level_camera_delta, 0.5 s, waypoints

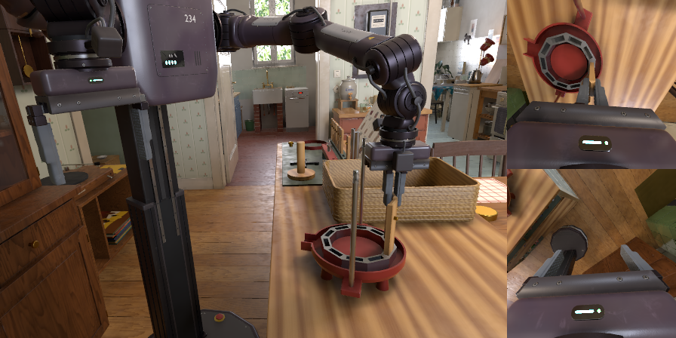R -209 110 408, 0 100 0, -65 0 -76, 110. L 275 283 604, 0 100 0, 100 0 -6, 9. Base. Camera 447, -2 31 95, 100 6 0

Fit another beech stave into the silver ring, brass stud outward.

R501500499500500500500 L499498500500500500519 B500500500
